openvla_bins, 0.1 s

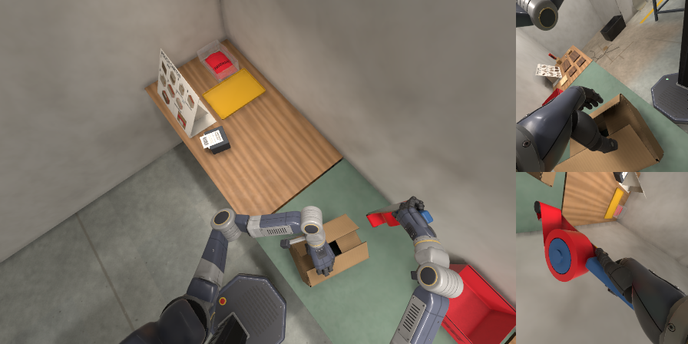R 503 103 733, 72 -53 45, -69 -49 53, 0, tips 66 96 78, 22 51 84, 5 41 75, -11 41 70, -29 47 64. L 205 320 887, 4 34 94, -42 -85 32, 80, tips 15 1 124, 21 -94 125, 4 -94 125, -12 -95 122, -28 -96 107. Base. Camera 1266, -4 -33 -94

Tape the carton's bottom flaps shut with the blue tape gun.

128 128 128 128 128 128 0 128 128 128 128 128 128 128 128 128 128 128 128 128 128 128 128 128 128 128 128 128 213 128 128 128 128 128 128 128 128 128 128 128 128 128 128 128 128 128 128
